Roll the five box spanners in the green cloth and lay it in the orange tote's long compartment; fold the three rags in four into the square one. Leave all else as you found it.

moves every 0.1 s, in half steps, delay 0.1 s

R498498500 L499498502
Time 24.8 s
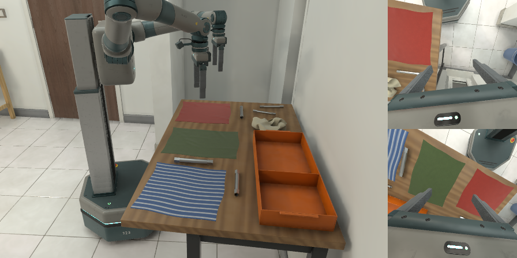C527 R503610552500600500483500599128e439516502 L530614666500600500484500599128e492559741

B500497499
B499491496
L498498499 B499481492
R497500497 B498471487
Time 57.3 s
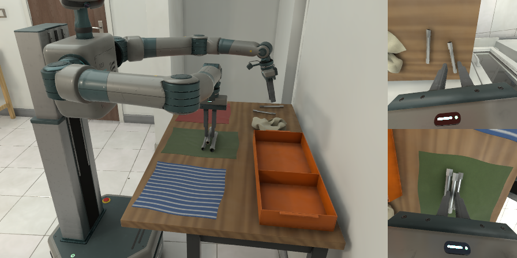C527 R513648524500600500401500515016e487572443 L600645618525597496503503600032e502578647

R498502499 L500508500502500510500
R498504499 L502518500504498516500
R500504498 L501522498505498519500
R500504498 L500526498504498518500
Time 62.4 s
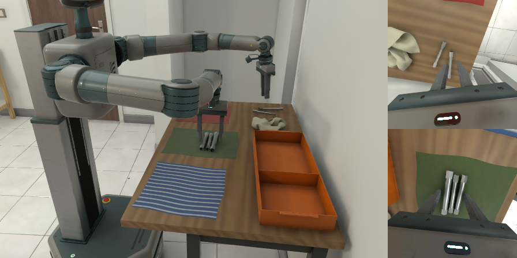C527 R514654523500600500401500516074e487575443 L590639613510600500483502599030e504573643

L523514492501522498500
R498500499500500500496 L523514492500522498500
L523518492500522500500
R498498499500500500497 L523522492500520500500
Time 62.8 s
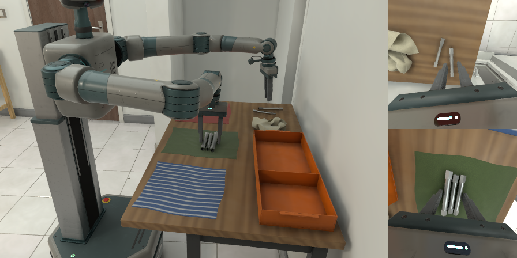C527 R514654523500600500401500517064e487576443 L594642612510599499494501600030e506575638

L519534493502516501500
R498498499500500500496 L513544495502512501500
L505552497
R498498499502500500497 L501552498
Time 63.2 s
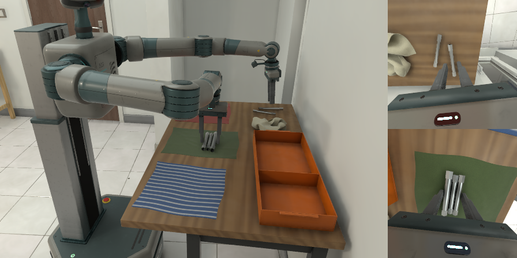C527 R514654523500600500401500516057e487576443 L598648611509600499503501600030e508578630

R498498499 L500544500
L498534499500500500500
L495520497
hold
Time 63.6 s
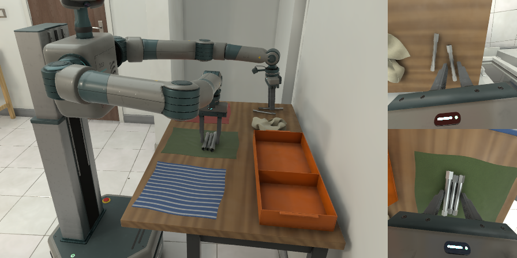C527 R514654523500600500401500516055e487576442 L598655611509600499504501600030e508582628

hold
L496498501
hold
L496498499500500500470
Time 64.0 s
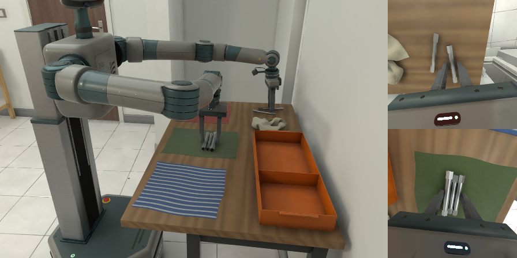C527 R514654523500600501401500516055e487576442 L598656611509600499504501600030e508582628

hold
hold
hold
hold
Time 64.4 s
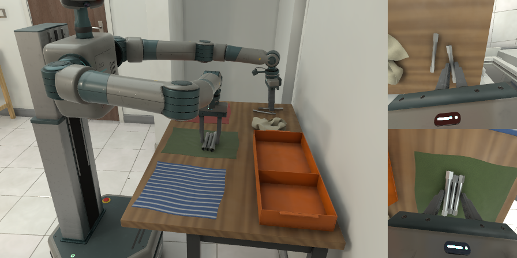C527 R514654523500600501401500516055e487576442 L598656611509600499504501600015e508582628

hold
hold
hold
L498498499
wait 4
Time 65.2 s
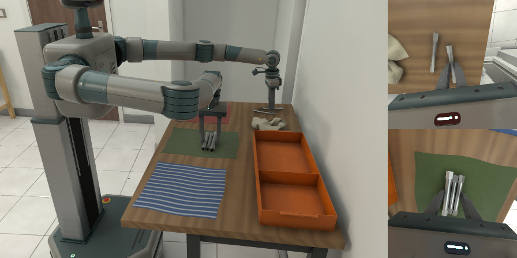C527 R514654523500600501401500516055e487576442 L598656611509600499504501600015e508582628

R498498499500500500507 L496476499
L494452499
L491422496500498500500
R498494499 L484404492500494500500
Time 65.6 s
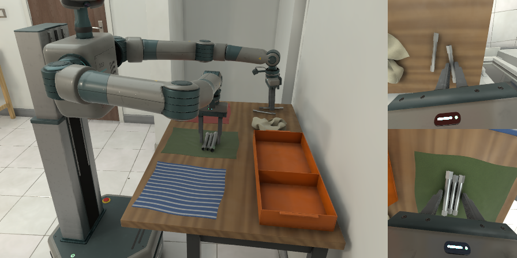C527 R514654523500600500401500516062e487576442 L598653611509600499504501600015e508579629

R498478499 L466410479500482500500
R500456498 L449426467500470500500
R500430492498502499500 L433452460500460500500
R502416481 L425470454500454500500
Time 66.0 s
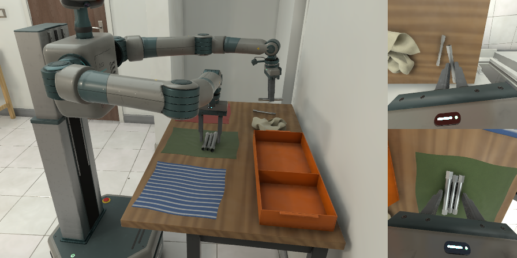C527 R514651523500600500401500517062e487573442 L594640608509600500494500600015e506573637

R508426455 L423484453499452502500
R513448427500500500500 L424488450499452502500
R518470405e465486430 L424488450499452502500
R520486394e459492423 L426488448499452502500
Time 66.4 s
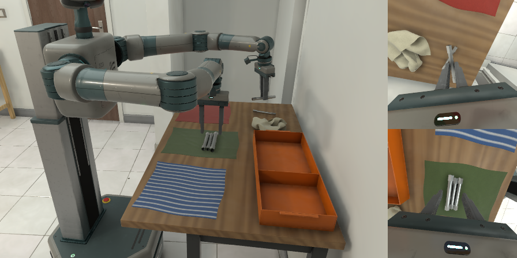C527 R515640516500600499401501517062e483568435 L583637601509600502469501595015e503572644

R522492392 L424488450500452500500
R522492392 L424490450500452500500
R522492392 L424490450500452500500
R522492392 L424490450499452502500
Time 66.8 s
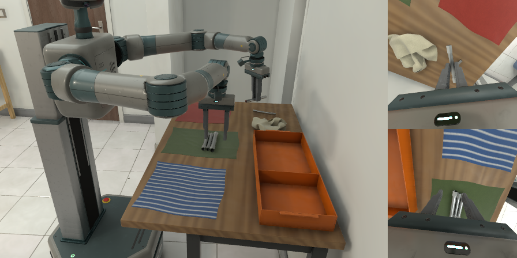C527 R519639499500600500401500517062e476567423 L571636593509600505446501584015e502571647

R519494391 L423490446499452502500
R519494391e455502443 L423490442499452502500
R521494390e457496449 L422494432500456500500
R520494394 L422498422500460500500
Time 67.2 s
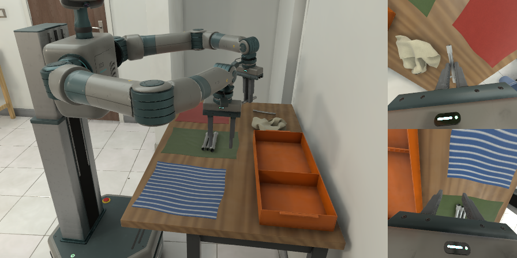C527 R522638482500600500401500517062e469567414 L560634585507600506426501567015e502571647

R517494409 L424504413500468502500
R512496431500500500478 L427506409499472502500
R508496457 L428508406499476502500
R503498479 L429508408498476500500e521504443
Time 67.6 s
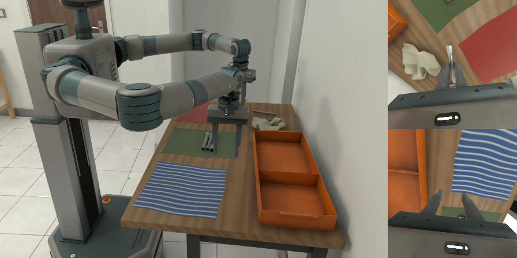C527 R525638468500600500401500517040e464567408 L548635572505600507415501552015e504572641

L429508408500476500500e522502437
L428508406500476500500e523504431
Re503498503 L430510406500476500500e522506427
L430510406500478500500
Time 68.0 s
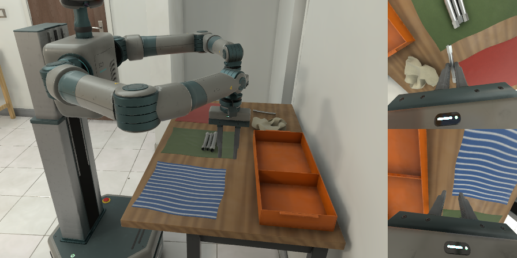C527 R526638467500600500401500517040e464566408 L537637557504600508409501541015e508572631

L430510406498478500500
L428506406498478500500
L428506406498476500500
L431510408500478500500
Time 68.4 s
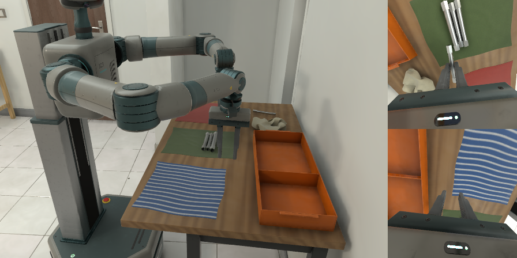C527 R526638467500600500401500517040e464566408 L527638542503600508404501529015e510573619

L435522411500480500500
L441534417500482500500
L456542435
L470542454
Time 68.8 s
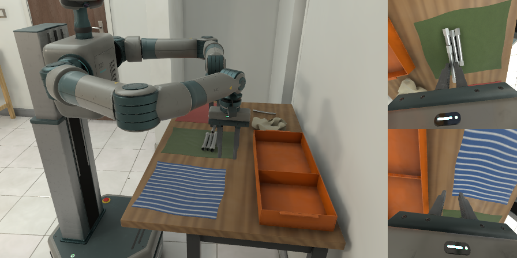C527 R526638466500600500401500517040e464566408 L517642528502600509402501519015e512576606

L484530475
L494518491
hold
hold
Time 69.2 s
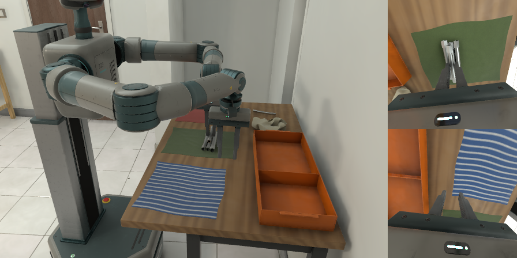C527 R526638466500600500401500517040e464566408 L515647524502600509401501517015e512579603

hold
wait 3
R499496504 L499498504
L501498506
hold
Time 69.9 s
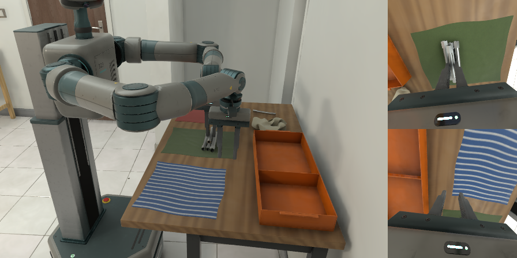C527 R526638467500600500401500517040e464566408 L515647524502600509401501517015e512579603

hold
R497498503
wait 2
R499498502 L498500500499500494500
L498502500497500488500
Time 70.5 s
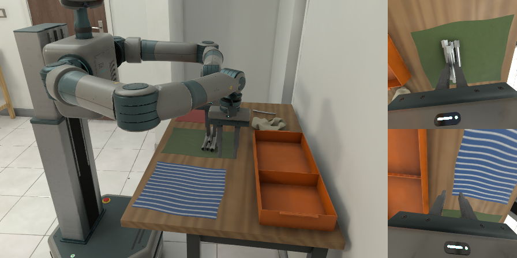C527 R526638467500600500401500517040e464566408 L515647524502600509401501517015e512579603

L499506502495500481500
L499508502496500474500
L499510502495500470500
L500510502495500470500
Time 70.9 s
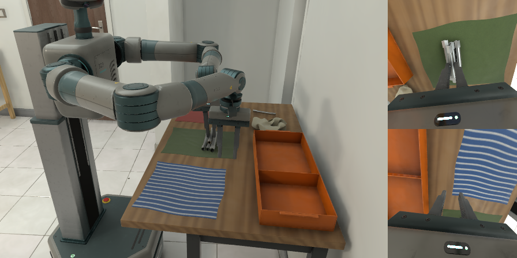C527 R526638467500600500401500517040e464566408 L515649524512599507402511517015e512578604

L500508500496500474500
L498506500495500481500
L498504500497500486500
L499502502498500492510
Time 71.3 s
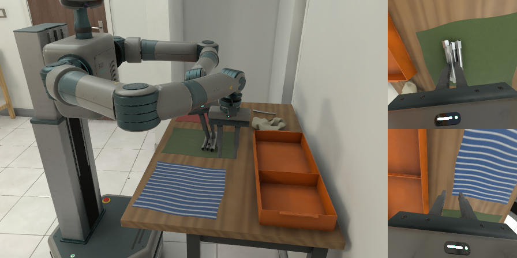C527 R526638467500600500401500517040e464566408 L515650524526597505404525516015e512579604

L499500502499500496506
hold
hold
hold
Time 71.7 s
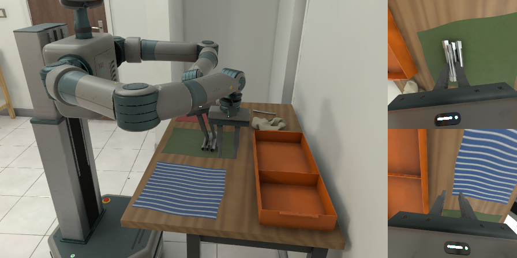C527 R526638467500600500401500517040e464566408 L515650524528596504405527516021e512579604

hold
hold
hold
hold
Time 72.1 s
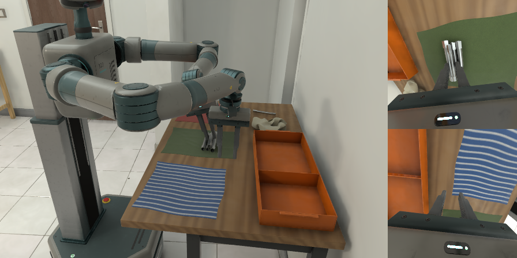C527 R526638467500600500401500517040e464566408 L515650524528596504405527516021e512579604

hold
hold
hold
hold
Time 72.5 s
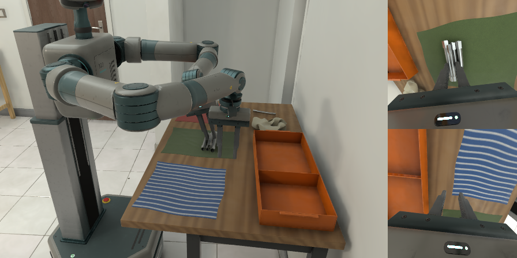C527 R526638467500600500401500517040e464566408 L515651524528596504405527516021e512579604

hold
hold
hold
hold
